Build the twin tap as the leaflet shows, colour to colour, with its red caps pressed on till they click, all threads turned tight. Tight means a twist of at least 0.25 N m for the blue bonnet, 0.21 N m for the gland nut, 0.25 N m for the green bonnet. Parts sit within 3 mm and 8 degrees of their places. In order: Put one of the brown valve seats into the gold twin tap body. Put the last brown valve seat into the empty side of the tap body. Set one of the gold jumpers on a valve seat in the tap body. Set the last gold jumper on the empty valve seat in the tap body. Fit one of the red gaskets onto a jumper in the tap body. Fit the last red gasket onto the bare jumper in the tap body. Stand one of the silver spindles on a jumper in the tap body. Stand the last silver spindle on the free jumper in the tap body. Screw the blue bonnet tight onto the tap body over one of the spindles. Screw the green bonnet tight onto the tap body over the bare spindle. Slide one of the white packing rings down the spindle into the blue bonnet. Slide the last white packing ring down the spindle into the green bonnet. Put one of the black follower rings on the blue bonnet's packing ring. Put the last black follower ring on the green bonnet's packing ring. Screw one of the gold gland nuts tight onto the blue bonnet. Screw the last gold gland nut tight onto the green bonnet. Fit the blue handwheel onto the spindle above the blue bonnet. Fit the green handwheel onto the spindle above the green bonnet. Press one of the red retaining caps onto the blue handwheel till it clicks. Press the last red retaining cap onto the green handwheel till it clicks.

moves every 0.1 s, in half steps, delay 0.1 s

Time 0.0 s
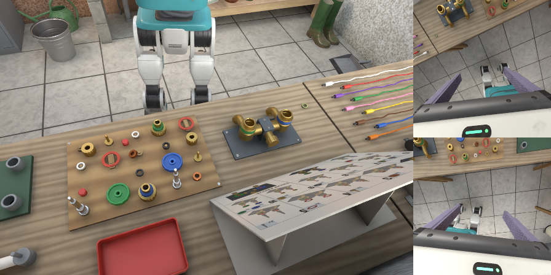C556 R431561405500600500400500495128e373507450 L509565426500600500400500494128e573511463

hold
B502500504
B507500514
B513500528
B520501542
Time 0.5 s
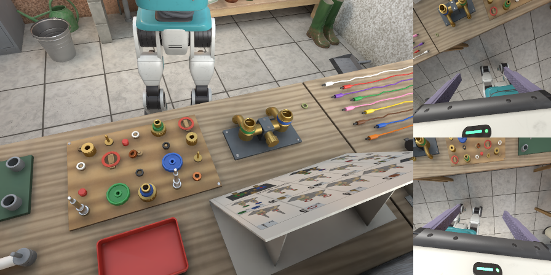C556 R434561402500600500400500492128e374507447 L511565425500600500400500492128e574511463

R503500497 L503502499 B526501554
B530502563
R503502499 L503500499 B532502570
B534502573
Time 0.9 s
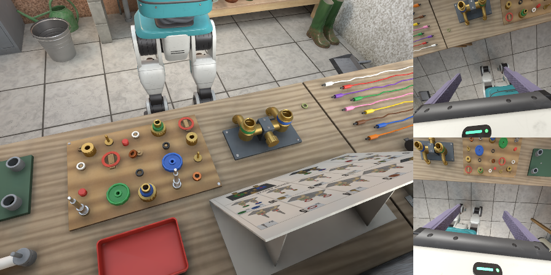C556 R454561386500600500403500475128e386507423 L526565422500600500403500475128e581511470

R502500501 B534502573
B533503571
B531502566
B527501557
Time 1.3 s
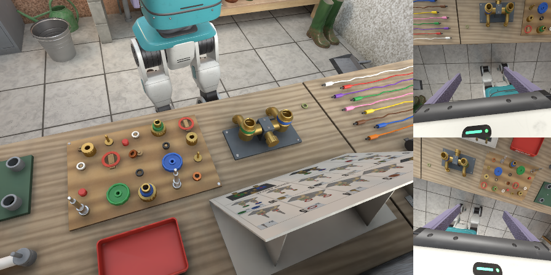C556 R484561372500600500411500455128e409507393 L546565423500600500411500454128e589511482

B522501547
B516501534
R497498501 B509501521
hold
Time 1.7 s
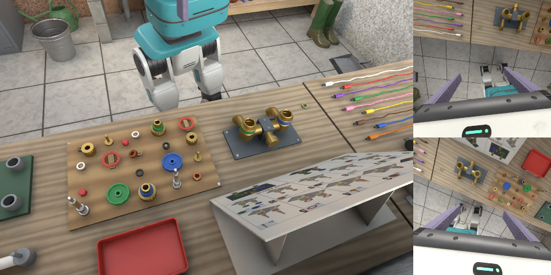C556 R503561367500600500418500443128e428507376 L558565425500600500418500443128e593511490

L496498500
R496500500
hold
hold
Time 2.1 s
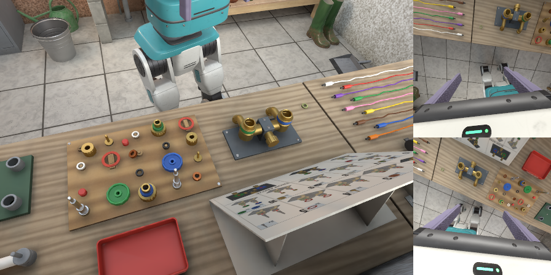C556 R503561367500600500418500443128e430507375 L558565426500600500418500443128e593511491

R502500501
L500500500
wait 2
R491506485500502500500 L511500509
R482514469500506500500 L525500519
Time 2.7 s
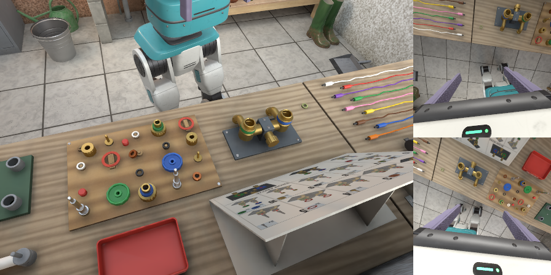C556 R503561367500600500418500443128e430507375 L558565425500600500418500443128e593511491

R471522449500510500500 L541500527
R462528435500512500500 L551500534
R455534425500512500500e467526485 L550500536
R453536420500514500500e469524487 L545500533
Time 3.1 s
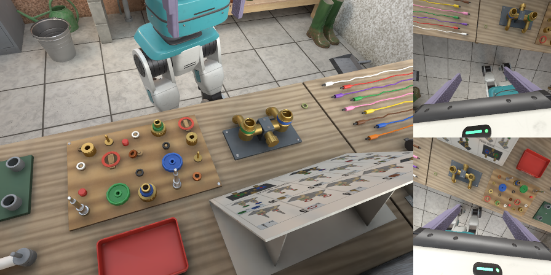C556 R497565357500600500414500448128e425512371 L566565431500600500418500443128e597515497

R452536418499514502500 L535500525
R450538417499514502500 L524500516
R452538418498514499500 L512500507
R452536418498514499500
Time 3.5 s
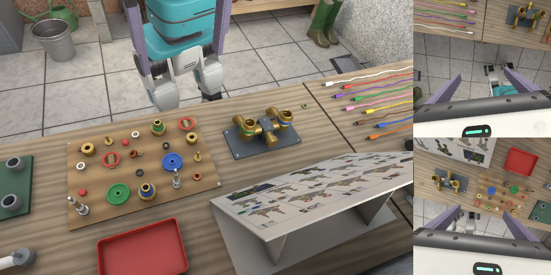C556 R487573339500600501409500458128e419518368 L574565437500600500418499443128e600519504

R457530426499514502500e493518491 L500500500
R463528437499512502500e499512493
R475520455497508501500
R483512472498506499500
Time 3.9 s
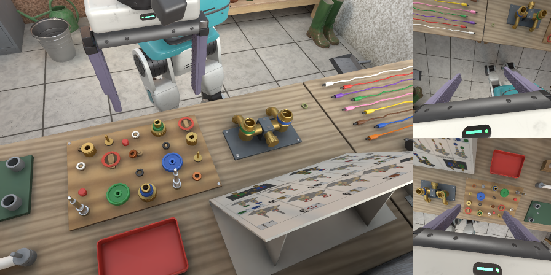C556 R477581323500600501406500467128e416523365 L575565437500600500418500443128e600519504

R493504486e499512493
hold
hold
hold
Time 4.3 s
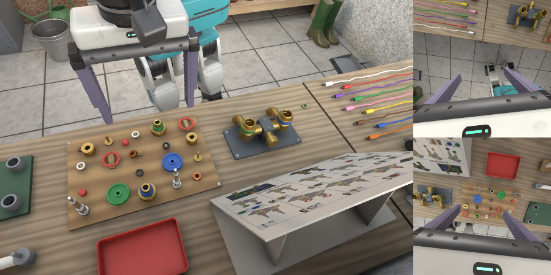C556 R475582319500600500405500469128e416525364 L575565437500600500418500443128e600519504

R500500500
hold
R504508500500500500460
R514520497500500500460
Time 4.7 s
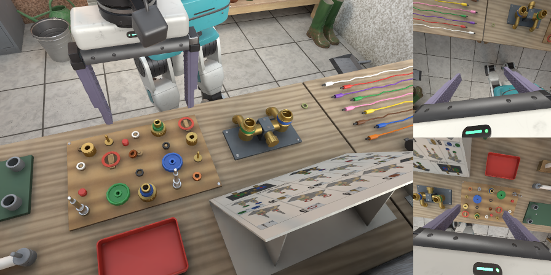C556 R475582319500600500405500469128e416525364 L575565437500600500418500443128e600519504

R528538496500500500460
R539558494500500500460
R546572493500498500460e531532476
R549580492500498500460
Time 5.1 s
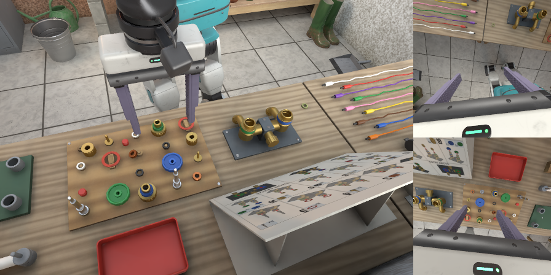C556 R482592318500600500405500469088e419528362 L575565437500600500418500443128e600519504

R547586491500500500460
R543590494498500499477
R537592494
R532594496
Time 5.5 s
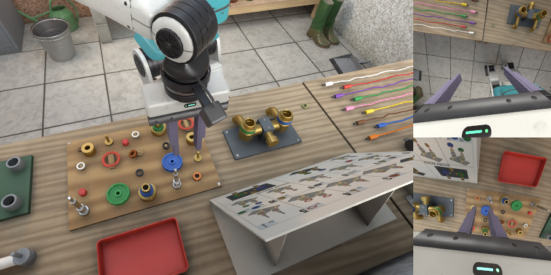C556 R491611317499600500405500468035e428535357 L575565437500600500418500443128e600519504

R526590495
R516580498e523528490
R509562499
R503542499
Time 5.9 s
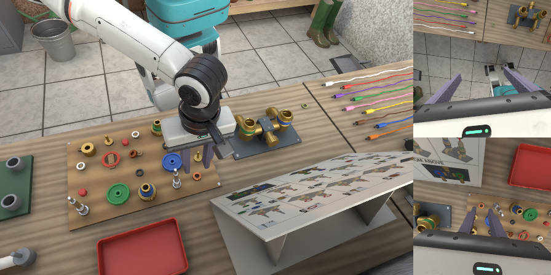C556 R496630316499600500405499468035e434543354 L575565437500600500418500443128e600519504

R501524498
R500510500500500500500
hold
hold
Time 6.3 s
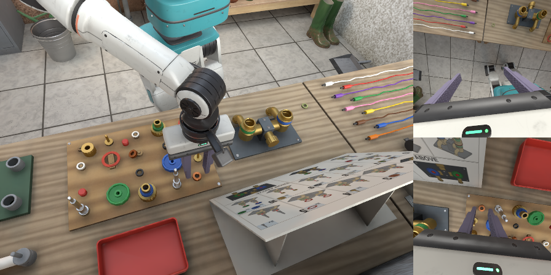C556 R496635316500600500405500468035e435546354 L575565437500600500418500443128e600519504

R501508498
R503520497
R503526499
R500526500
R500520500
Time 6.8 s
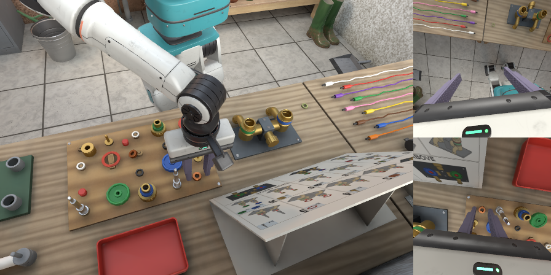C556 R497638316500600500405500468035e436548353 L575565437500600500418500443128e600519504

R500514500
hold
hold
hold
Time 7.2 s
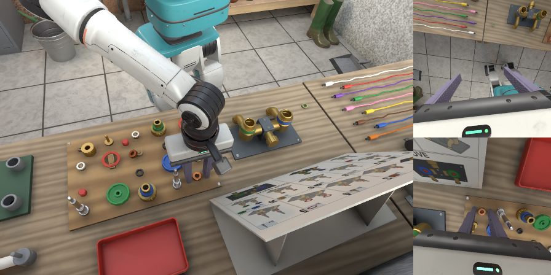C556 R497641316500600500405500468035e436549353 L575565437500600500418500443128e600519504

R500500500500500500465
hold
hold
hold
hold
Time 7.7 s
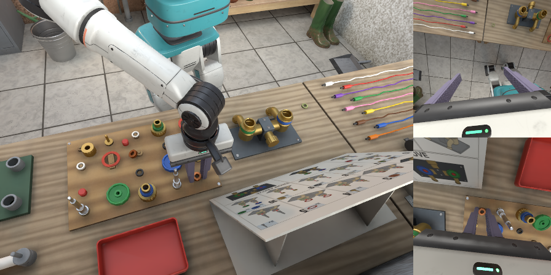C556 R497641316500600500405500468021e436549353 L575565437500600500418500443128e600519504

hold
R502490501
R505474504
R515458510
R532448522
R553446535
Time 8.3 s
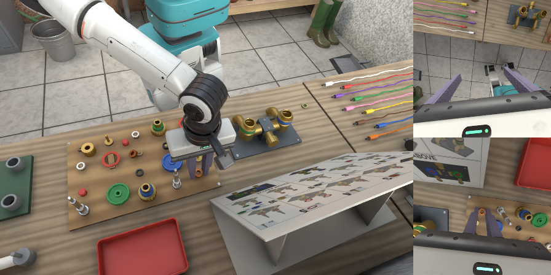C556 R498636317500600500405500468021e436547353 L574565437500600500418500443128e600519504

R570450546e546470510
R578456551e555470514
R581460555
R583466556
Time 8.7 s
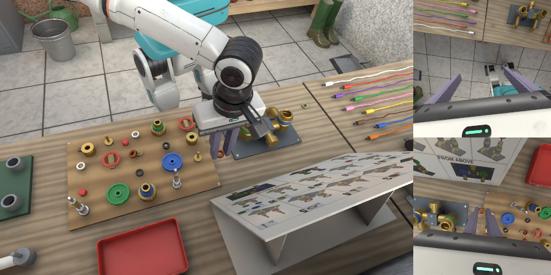C556 R512625326500600500405499468021e445541355 L575565437500600500418500443128e600519504

R587468557
R586472559
R587474557
R585476556e574492535
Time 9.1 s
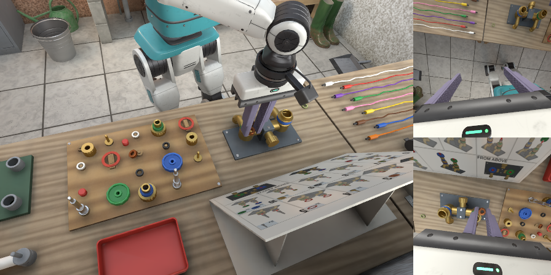C556 R531618338499600500405499469021e460538359 L575565437500600500418500443128e600519504

R585476556
R578478551
R568486545
R549498533
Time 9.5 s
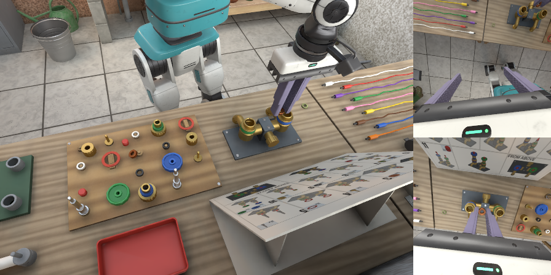C556 R549613350499600500405499469021e477538368 L575565437500600500418500443128e600519504

R531508519
R516508509
hold
hold
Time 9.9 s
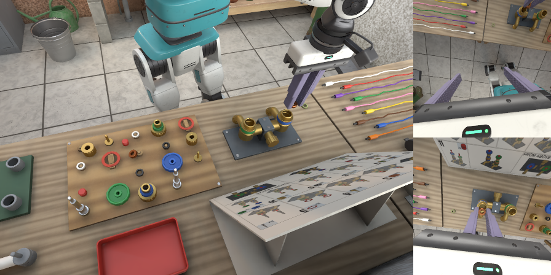C556 R557613355499600500405499468021e484540372 L575565437500600500418500443128e600519504

R498500499
hold
R498508499
R496520498
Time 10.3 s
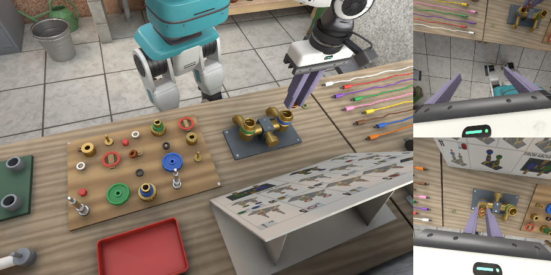C556 R557614355500600500405500468021e484540372 L575565437500600500418500443128e600519504

R496528498
R496528498
R498526499
R500522500
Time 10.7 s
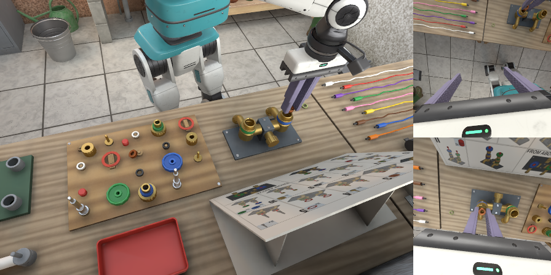C556 R556619355500600500405500468021e483542371 L575565437500600500418500443128e600519504

R500516500
R500510500
hold
R500502500
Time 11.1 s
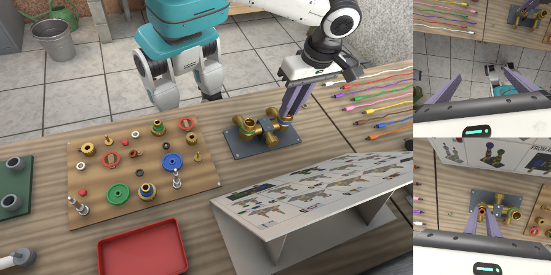C556 R556622355500600500405500468021e483544370 L575565437500600500418500443128e600519504

hold
hold
R500500500500500500514
hold
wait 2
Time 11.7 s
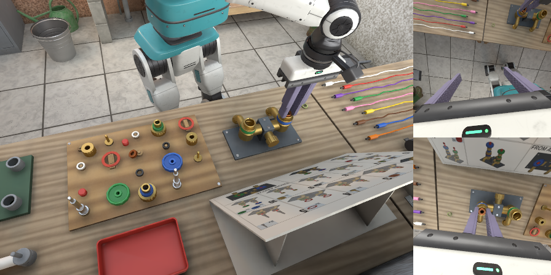C556 R556623355500600500405500468025e483544370 L575565437500600500418500443128e600519504

hold
hold
R498492499501502498500
R494480500501506498500
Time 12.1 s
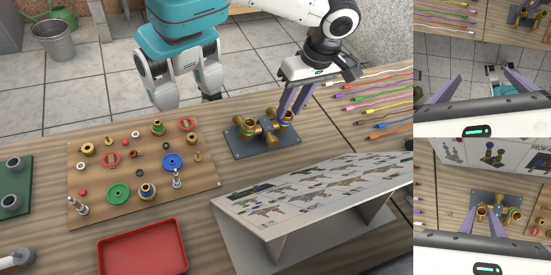C556 R556623355500600500405500469035e483544370 L575565437500600500418500443128e600519504

R478472495503510497500
R456474491506516496500e448468474
R433482484507524494500
R413492480507530494500
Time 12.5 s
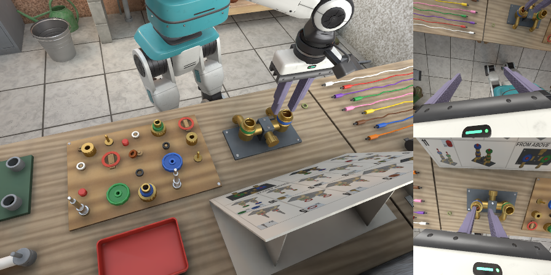C556 R549617353503600502402503478035e476539367 L575565437500600500418500443128e600519504

R402502480509534493500
R401508479509534493500
R401510477509534493500e384496477
R401512477509534493500e387498486
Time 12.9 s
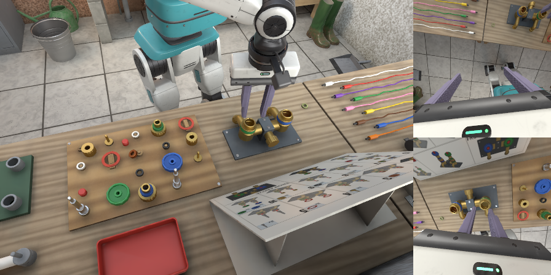C556 R528618349510599506401510503035e452535358 L575565437500600500418500443128e600519504

R401514477509534493500e386504494
R401516477509534493500e387512502
R401514477509534493500e383530506
R401514477509532493500e383544513
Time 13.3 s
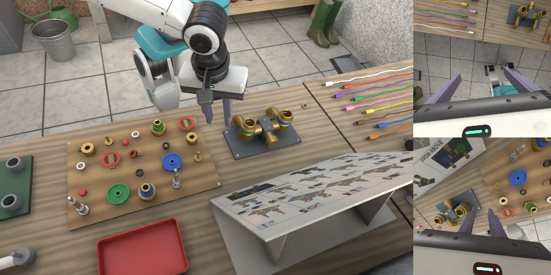C556 R507621344519598509406515530035e427536357 L575565437500600500418500443128e600519504

R400516474509532493500
R400514474509534493500e395554531
R402514475509534493500e400554539
R400514474509534493500e409546547
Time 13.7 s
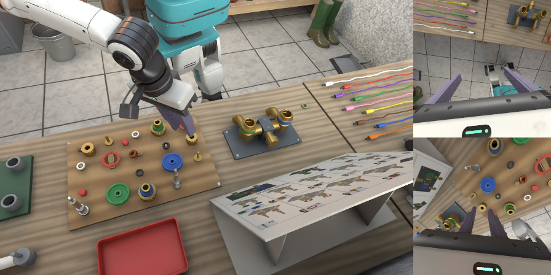C556 R485624339528596510418518554035e402546362 L575565437500600500418500443128e600519504

R400516474509534493500e418542553
R402520475509534493500e425544556
R410524476507532494500
R422530479507528494500
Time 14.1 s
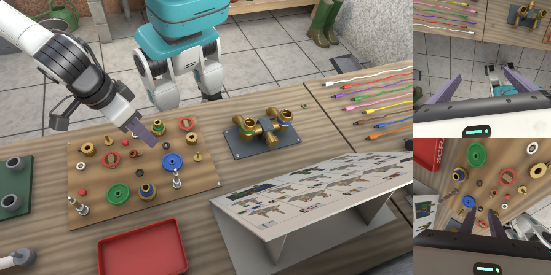C556 R464628333536593508435518574035e383557373 L574565437500600500418500443128e600519504

R444530484506522496500
R467528491503516497500
R484522496503510499500
hold
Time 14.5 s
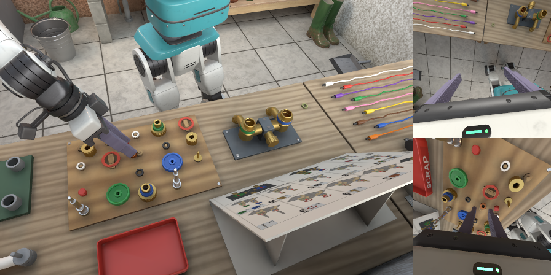C556 R453634330540591506448518584035e376562381 L575565437500600500418500443128e600519504

hold
hold
hold
R504502502498496499500
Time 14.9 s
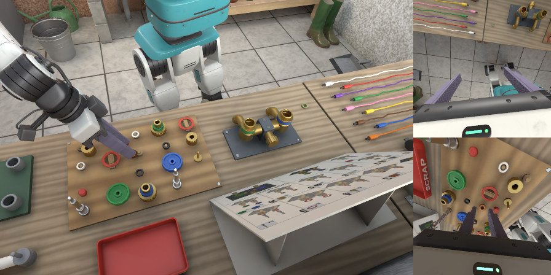C556 R453634330540591506449517584035e376563381 L575565437500600500418500443128e600519504

R506508502496490498500
R507516503496488500500
R510520502496490500500
R510518502498494499500
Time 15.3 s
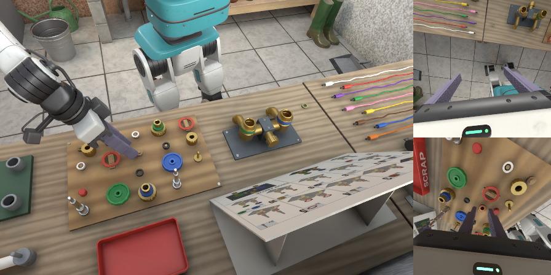C556 R454637331540591506443519580035e376562381 L575565437500600500418500443128e600519504

R506514502
R504508502
hold
hold
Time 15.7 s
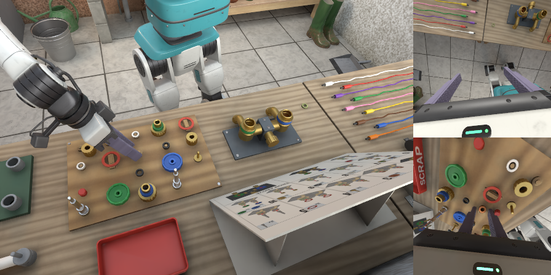C556 R456639331540591507442520579035e377562379 L575565437500600500418500443128e600519504

hold
R500500500500500500465
hold
hold
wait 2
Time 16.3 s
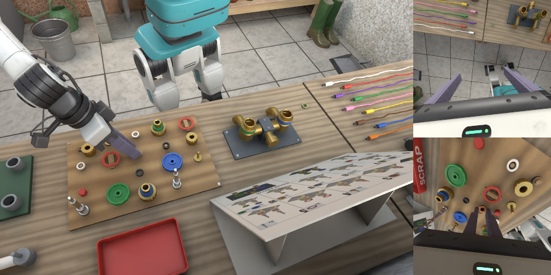C556 R456639331540591507442520579021e377562379 L575565437500600500418500443128e600519504

hold
R500492500500498500500
R498478499497494501500
R510462502497486503500
R529452508495478507500
R550450514492472510500
